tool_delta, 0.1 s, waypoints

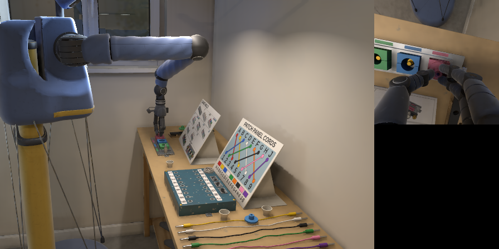R -152 640 2084, -1 100 2, -36 -2 93, 7, tips 0 -16 176, 15 14 178, -15 14 178. Base. Camera 1566, 1 27 96, 100 -2 0

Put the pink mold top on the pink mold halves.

R501501500501500500509t500495501i500506500m500505500 B500500500
